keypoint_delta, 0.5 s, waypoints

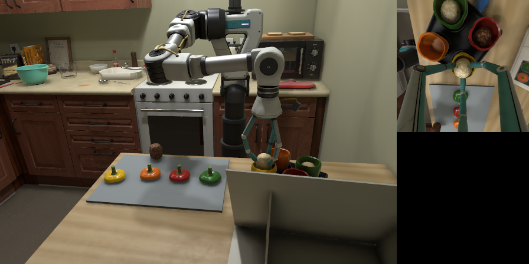R 186 444 785, 0 100 0, -61 1 -80, 39, tips 0 -26 198, 23 14 199, -22 13 199. Base. Camera 544, -2 40 91, 100 4 0

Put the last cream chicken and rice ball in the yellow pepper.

R500516500502501503496501496t500499500i501501500m499501500 B500500500
